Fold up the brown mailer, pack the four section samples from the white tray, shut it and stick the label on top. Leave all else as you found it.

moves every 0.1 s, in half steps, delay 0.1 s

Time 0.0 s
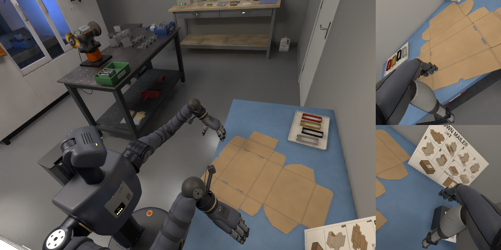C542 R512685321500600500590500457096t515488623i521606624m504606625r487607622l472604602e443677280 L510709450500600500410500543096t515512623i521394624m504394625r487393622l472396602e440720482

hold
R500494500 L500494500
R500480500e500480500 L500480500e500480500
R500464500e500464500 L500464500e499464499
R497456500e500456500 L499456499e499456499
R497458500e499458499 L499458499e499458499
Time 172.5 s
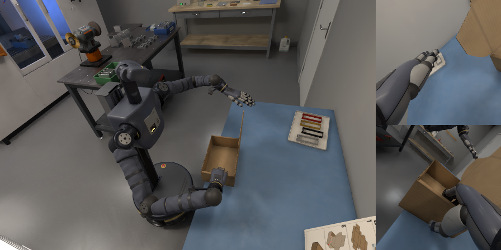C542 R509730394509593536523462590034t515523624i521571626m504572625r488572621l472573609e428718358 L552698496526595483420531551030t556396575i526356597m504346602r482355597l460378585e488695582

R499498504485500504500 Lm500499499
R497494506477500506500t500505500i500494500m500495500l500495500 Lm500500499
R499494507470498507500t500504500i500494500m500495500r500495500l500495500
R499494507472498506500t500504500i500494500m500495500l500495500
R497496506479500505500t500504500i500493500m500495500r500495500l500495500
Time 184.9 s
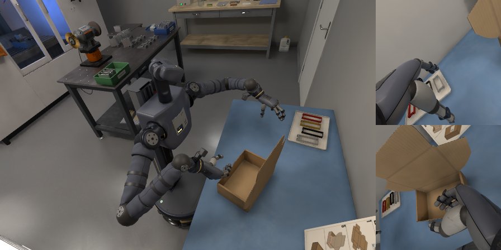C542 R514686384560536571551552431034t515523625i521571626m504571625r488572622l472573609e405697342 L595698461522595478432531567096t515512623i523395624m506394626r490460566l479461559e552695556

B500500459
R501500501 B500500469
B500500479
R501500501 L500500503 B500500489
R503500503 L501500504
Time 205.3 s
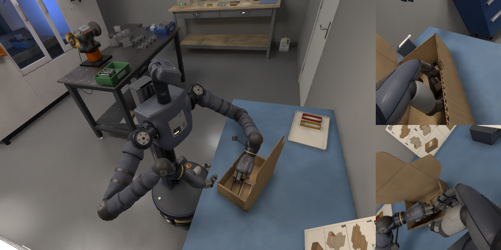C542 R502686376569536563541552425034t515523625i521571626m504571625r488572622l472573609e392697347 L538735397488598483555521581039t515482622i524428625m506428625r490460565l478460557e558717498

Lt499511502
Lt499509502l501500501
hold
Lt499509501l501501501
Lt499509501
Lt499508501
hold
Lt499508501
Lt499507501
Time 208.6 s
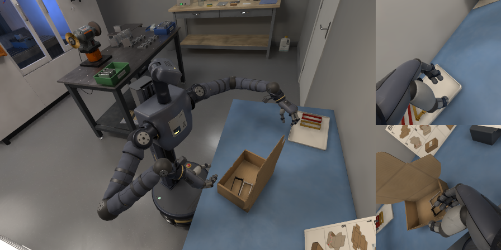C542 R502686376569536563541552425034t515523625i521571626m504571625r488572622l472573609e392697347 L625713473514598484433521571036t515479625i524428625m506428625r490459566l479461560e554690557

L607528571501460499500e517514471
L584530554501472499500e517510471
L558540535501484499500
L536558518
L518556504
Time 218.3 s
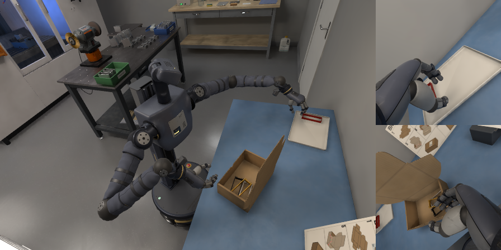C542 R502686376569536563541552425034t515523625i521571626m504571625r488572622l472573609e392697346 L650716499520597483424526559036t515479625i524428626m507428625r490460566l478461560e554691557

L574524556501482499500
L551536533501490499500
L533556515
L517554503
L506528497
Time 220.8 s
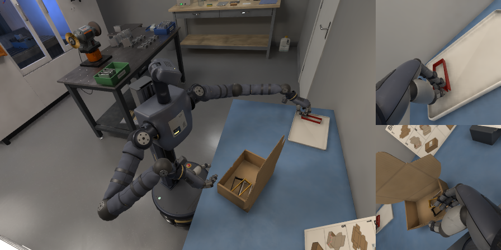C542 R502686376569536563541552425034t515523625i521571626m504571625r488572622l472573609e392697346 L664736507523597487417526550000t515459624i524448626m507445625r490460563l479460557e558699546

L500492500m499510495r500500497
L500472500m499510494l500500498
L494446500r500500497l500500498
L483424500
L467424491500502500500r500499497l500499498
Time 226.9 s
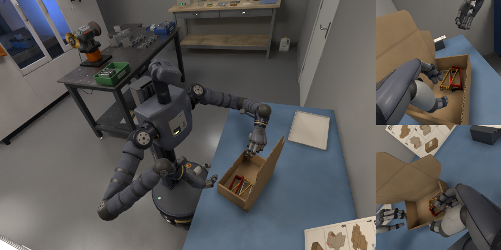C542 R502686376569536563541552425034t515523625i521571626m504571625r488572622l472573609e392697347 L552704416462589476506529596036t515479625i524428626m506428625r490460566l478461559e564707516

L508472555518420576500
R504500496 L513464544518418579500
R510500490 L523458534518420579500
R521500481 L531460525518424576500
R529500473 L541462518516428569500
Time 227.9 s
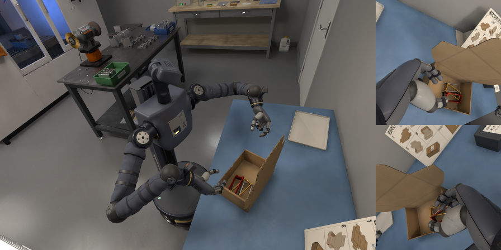C542 R510686368569536563541552425034t515523625i521571626m504571625r488572622l472573609e400701345 L565686431447536424420448531036t515479625i524428626m506428625r490460566l478461559e560695546

R500500500 L500500500
L500500500500500500500
Lt505498500i500496500
Lt528486498i502477499m501487503r500501505l500500501
Lt548465486i503455492m500465502r498491535l500500516
Lt547446469i503439476m499434487r494449554l492479540
Lt522437457i501453474m498437477r493405532l483436537
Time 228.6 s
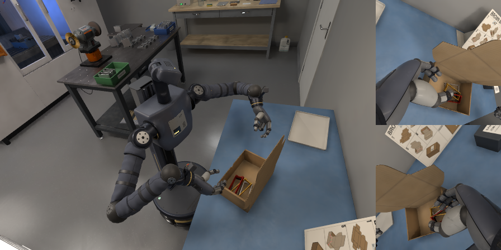C542 R510686368569536563541552425034t515523625i521571626m504571625r488572622l472573609e401701345 L565686431447536424420448531044t553458619i526395623m506404629r490459588l479462569e560695546

Lt496448461m498463481r493411502l481423513
Lt484470477m499483486r499443478l487442490
Lt490490494i500496496m500493493r500480485l496473483
Lt493496499m500494495r500492492l500491491
Rt504502500i500504500m500501500 Lm500497497r500497496l501495495
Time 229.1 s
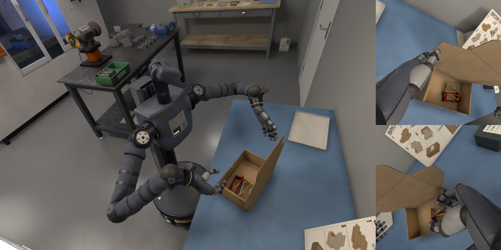C542 R510686368569536563541552425034t515523625i521571626m504571625r488572622l472573609e401701345 L565686431447536424420448531030t559398575i527357598m505348604r482357600l459381589e560695546

Rt527514498i501522499m500512503r499505501l500501500 Li500499498l501497497
Rt547535486i503545492m500535503r498523501l497511499 Lm500499498
Rt547553469i505561475m500563490r497544496l493526494 Lm500498498
Rt522561457i504548474m501561480r496557483l490536486 Lt501500500i500499498
Rt495550461i503524483m501545475r497544480l492533482 Lm500498497
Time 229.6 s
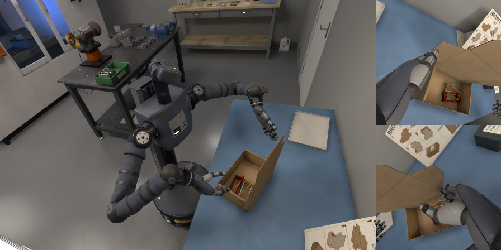C542 R510686368569536563541552425044t562553613i524615618m504607629r486595624l469585608e401701345 L565686431447536424420448531028t555396575i526358599m505348604r482355597l460377585e560695546

Rt487530477i501509491r498524484l495521486 Lm500498497
Rt490512491i501504495m500510491r499510491l498509493 Lt498499500m500499498
Rt495504498i500503496r500508492l499507493 Lt499500500m500501500
R510500487t496501500l499504495 L525498483m500501501
R528500466 L572498452t501500500
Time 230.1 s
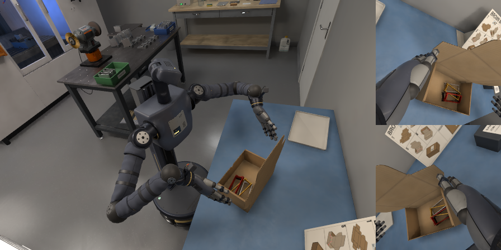C542 R511686368569536563541552425030t557603574i527643597m504654602r482643599l461621588e401701345 L566686430447536424420448531028t555396575i526359600m505347601r482355597l460377585e560695544

R545500446t499500500l500501498 L585500427500502500500t501500500
R556500437 L561504417501506501500
R563500447500498500500 L525502429500508500500
R573498468499494499500 L497498455499508499500t501500500
R566498492499492499500 L488498480499506499500
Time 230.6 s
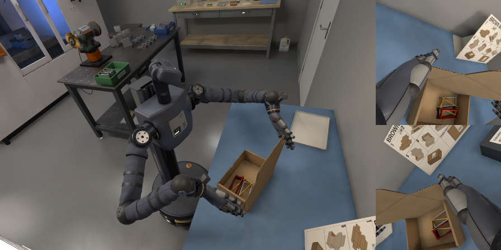C542 R525686354567536565543552426030t556603574i527643597m504654602r483645597l460623585e418703344 L580686412442536427422448535029t556396574i526359600m505347602r482355597l460377585e566698522

R545498511500492500500 L494500494500502500500
R514498520 L493500504t499500500
R486498526500498500500 L483498512t498499500
R471500530 L472498520
R464500534 L466498526t499500500
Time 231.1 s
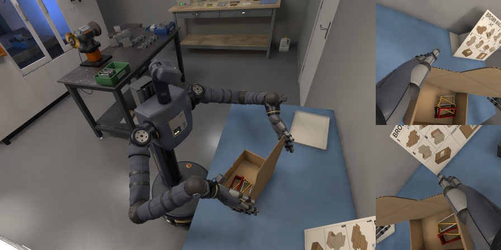C542 R530686358564536568547552429030t556603574i527643597m504654602r483645597l460623585e421703344 L576686412441536428423448536029t557397574i526359600m505347602r482355597l460377585e566699524

R468500533 L469500523
R479500524500502500500 L478500514500498500500
R489500517500504500500r499499501 L482500507500496500500t500499500
R495498514500504500500 L483500503500496500500
R499498518500506500500m500497503 L482500499500494500500i501497496r500501501
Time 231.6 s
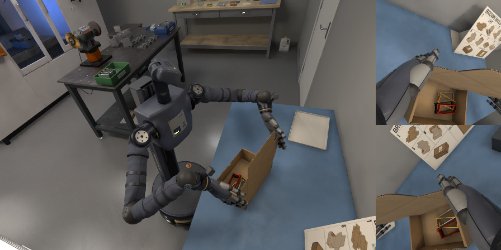C542 R524686365566536566545552427030t556603574i527643597m504654602r482646596l460623585e417704344 L570686417443537426422448534029t557396574i526359600m505347602r482355596l460377585e565699529

R500500523500506500500 L477500497499494501500i501497495
R502500527500506500500m500498501r500498502 L474500495499494501500i501497495
R506500531501508499500m501501498r501497503 L472500489500492500500i500499499e503496497
R510500535501508499500m501501498r501496505 L469500483500490500500
R516500538501508499500i500499502r502497504 L467498479499490501500i500498498m500501502r501502503l500501501
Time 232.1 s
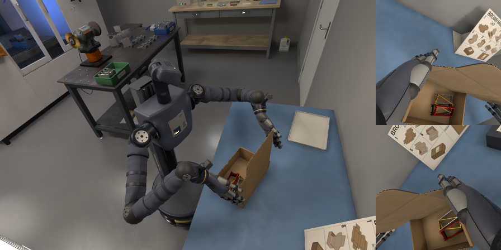C542 R525686370571537560538551423030t556603574i527644596m504653602r481647594l460623585e419704344 L565686416450537422419449527029t556396574i527358599m504346600r482354595l460377585e565698529

R519500538501508499500m501499501r502497504 L467500476499492501500r501502503
R519500535503508500500m501500500r503496505 L470500476499492501500i500499498m500502502r501502503
R517500534501508499500m500500501r502495506 L471500478499492501500r500501501l501499499
R519500532501506499500i500500499m500499502r502495506 L470500479500494500500i499502502m500500499r500501501
R520500531501504499500m499499502r502495505 L471500478500498500500i500503503
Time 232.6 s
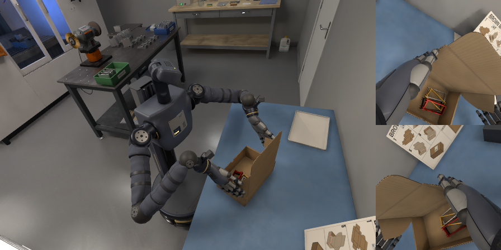C542 R529686379576537553531551420030t556603574i527643598m505654601r483645597l460623585e429705345 L558686411458537417417448519030t556396574i527356596m504347602r483356599l460377586e566699522

R520500528501502499500i500501499m499500501r501497504 L474500475499498501500i500500499r500499499
R520502525501502499500i500500501 L476500473499498501500t499500501i501499497
R523500525501502499500i500499502m500501499 L476502471500498500500i501500498
R523502522501502499500 L478502471500498500500t500500501i501502500m500501502
R523502519503502500500i500497504m500498502r499501499 L480500472t499500500i501504503m500501502
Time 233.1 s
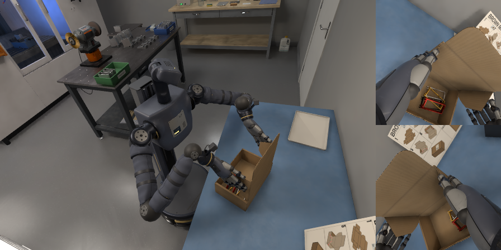C542 R534685384579537549526551418034t556603574i526648591m504656599r484642601l460623585e438705347 L552686405463537415415449514032t556396575i526353593m504345600r483355598l461377585e567700513

R513502510503498500500i501495507m500498502r499503496e510498501 L490500485i502504502
R497500494501494499500 L504500504497506503500t497499500i502506506
R480500475501490499500i501493508m500498502 L520500522497508503500t498499500m500503503
R464500459501488499500 L532500539499512501500t498499500i501504505
R450500446501488499500i501496505 L546500559500512500500t501500500m500502503
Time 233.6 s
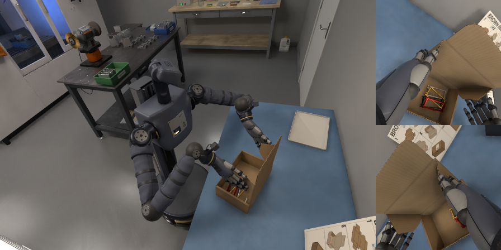C542 R532686382578537551528552419030t556603574i526644597m504654602r483644598l460623585e431705346 L554686406460536416416448517029t555396574i528356594m504347602r483355598l461377585e566700519

R435500434500486500500i501496503 L560500576500512500500i500499501m501500500e484482602
R443498444500490500500i500499500 L550500566500510500500i499499501m500500499
R471498472i500502497 L523498534500506500500t499500500m500498497
R496500493500498500500 Lt501500500m500497496
Lt500500499m500497496
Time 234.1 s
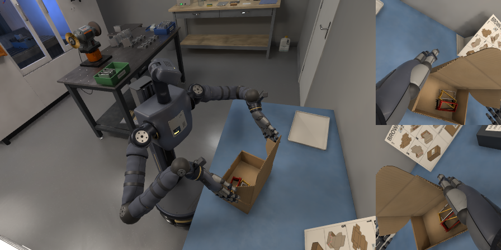C542 R520686370574536557535552422029t556603574i527642598m504653602r483645598l460623585e414703344 L564685420454536419418448524028t555396574i527357597m504349605r483355598l461377585e564697535

Lt501500500
R499498501 L499496501
R499490501e496486499 L499488501e500490500
R500478500e496474499 L500478500t499500500e499478501
R500468500e497464500 L499468499e499466501
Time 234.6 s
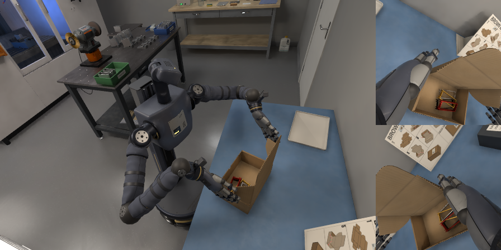C542 R521684370574536557535552422030t556603574i527643597m504653602r483645598l460623585e414700344 L564684420454536419418448524028t556396574i527357597m504349606r483355598l461377585e564694534

R499458501e500458500 L499460499e500458500
R499450501e504454499 L500450500e501454499
R500446500e506452497 L500446500e503454497
R501452499e504456499 L500452500e501458499
R500458500e500458500 L500458500e500460500
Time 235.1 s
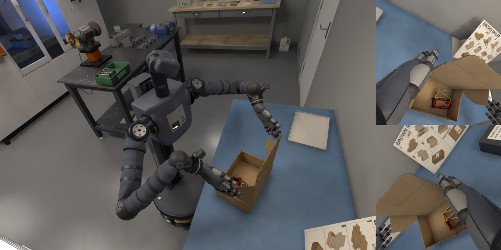C542 R521671370574536557535552422030t556603574i527643597m504653602r483645598l460623585e415688344 L564671420454536419418448524028t555396574i527357597m505349606r483355598l461377585e564682534

R500458500e500460500 L500458500e499460501
R499458501e500458500 L500458500e499458501
R500458500e500458500 L500458500e499458501
R500458500e499456499 L500458500e499458501
R500458500e500458500 L500458500e499458501
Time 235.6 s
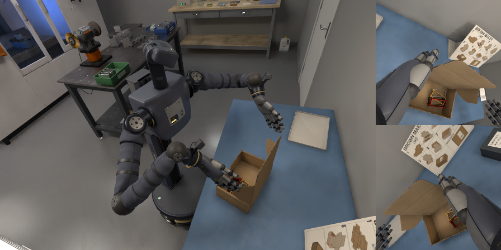C542 R521660370574536557535552422030t556603574i527643597m504653602r483645598l460623585e414676344 L564660420454536419418448524028t555396574i527357597m504349606r483355598l461377585e564671534

R500456500e500456500 L499456501e500456500
R500456500e500456500 L499456501e499456501
R497454500e500456500 L500454500e500456500
R499458501e500458500 L500456500e500456500
R500460500e500458500 L500460500e499458501
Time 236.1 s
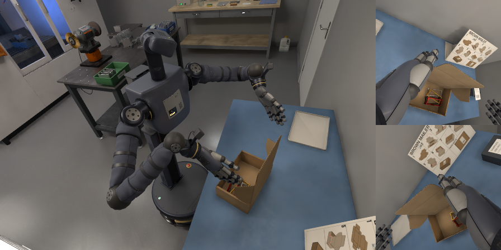C542 R520647370574536557535552422030t556603574i527643597m504653602r483645598l460623585e414664344 L564647420454536419418448524028t555396574i527357597m505349606r483355598l461377585e564658534

R500460500e500458500 L500460500e499458501
R500462500e497460500 L500462500e499460501
R500472500e493464502 L500472500e497466506
R500484500e496478501 L500484500e497478506
hold
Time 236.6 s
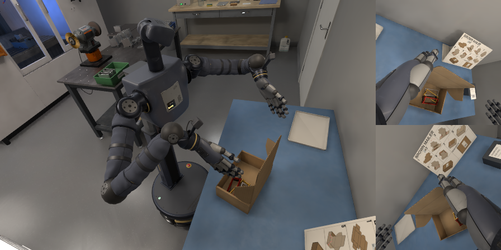C542 R521639370574536557535552422030t556603574i527643597m504653602r483645598l460623585e414656344 L564639420454536419418448524028t555396574i527357597m504349606r483355598l461377585e564650534

R500498500
L500498500
hold
hold
R476510513482482493500
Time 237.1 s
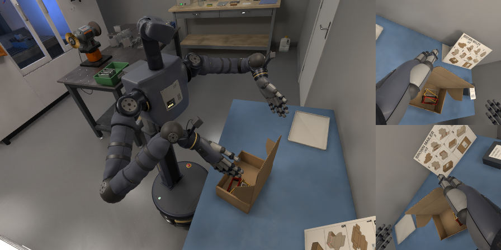C542 R521638370574536557535552422030t556603574i527643597m504653602r483645598l460623585e414655344 L564638420454536419418448524028t555396574i527357597m504349606r483355598l461377585e564649535

R455524523464462485500
R438534523454448481500
R431536519449440478500
R438536509446442478500
R449536501449446478500
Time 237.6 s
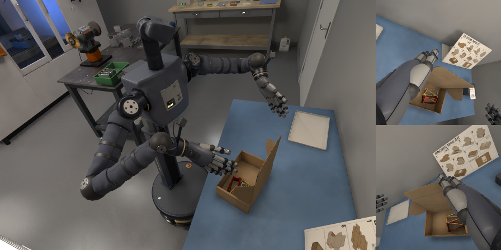C542 R508645375556548567568520429030t556603574i527643597m504653602r483645598l460623585e392653348 L564638420454536419418448524028t555396574i527357597m504349606r483355598l461377585e564649535

R459536496447446479500
R466538492443448478500
R477536489443454475500
R493534493446466475500
R521534495447480477500 L499500499
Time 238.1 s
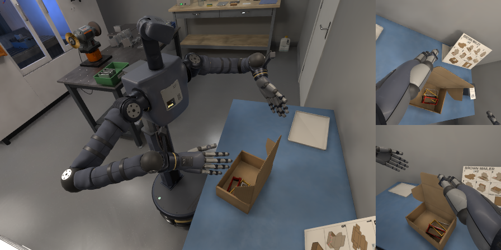C542 R496657374537574556593472475030t556603574i527643597m504653602r483645598l460623585e378649353 L564638420454536419418448524028t555396574i527357597m504349606r483355598l461377585e564649535

R554534496445490477500
R593532496445498477500
R631530497446500475500
R650528501453500479500 L503500500
R650524507464500485500
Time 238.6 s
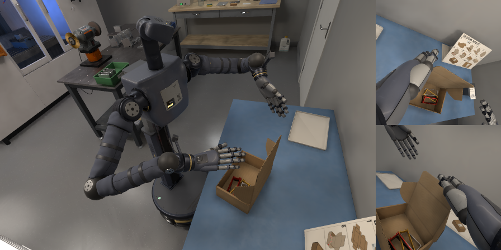C542 R520666371552583519585447503030t556603574i527643597m504653602r483645598l460623585e405669352 L564638420454537419418448524028t555396574i527357597m504349606r483355598l461377585e564649534

R635524511479502490500
R610524513491502494500
R568526516
R513530518
R473528524
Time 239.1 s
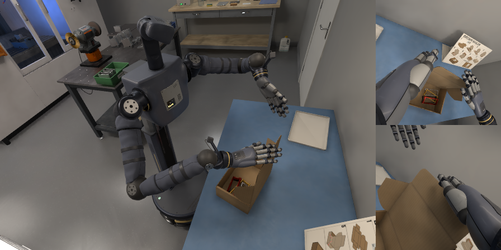C542 R549674374556582507582443510030t556603574i527643597m504653602r483645598l460623585e428678357 L565638420454536419418448524028t555396574i527357597m504349606r483355598l461377585e564649534

R454518533
R450510537
R448510539
R461510532
R482506513l499500500
